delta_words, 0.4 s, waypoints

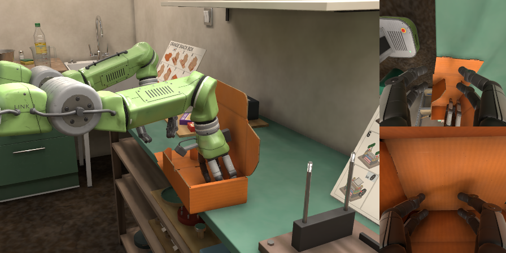R 70 449 863, 21 98 7, -33 0 94, 63, tips 18 -42 147, 18 37 145, -18 39 146, -18 -39 146. L -102 405 1093, 18 93 -32, 91 -3 42, 60, tips 18 38 146, 18 -38 146, -18 -38 146, -18 38 146. Base. Camera 470, 0 32 95, 100 1 0

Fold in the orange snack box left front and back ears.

R left 25 down 16 away 12 ccw 3 close 1t501505500i500504503m500501501r500500501 L right 5 down 12 away 2 tipnear 6 cw 1 tipright 1 open 1t500501500i500500500m500500500r500500500
